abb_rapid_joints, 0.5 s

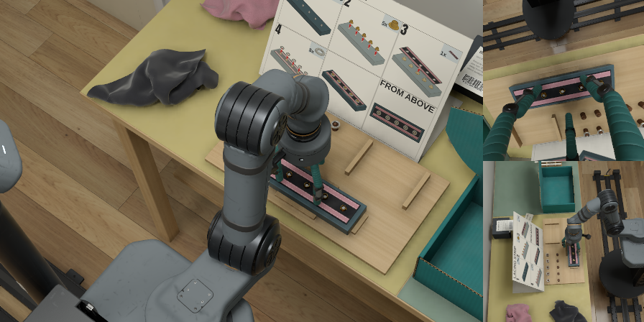R joints 5 -15 7 137 -11 41 -31, 451 25 916, 1 0 -100, -50 87 0, 92. Torso joints 722. Camera -179 -441 2362, 35 36 -86, 60 -79 -8
MoveAbsJ [5.2,-15.0,7.2,137.0,-10.8,41.0,-30.6], vmax, fine, tool0;
g_MoveTo 91.7;
Set_torso [721.7];

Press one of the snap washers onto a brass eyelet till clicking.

MoveAbsJ [2.9,-12.6,24.9,107.5,-15.0,55.2,-34.6], vmax, fine, tool0;
g_MoveTo 51.7;
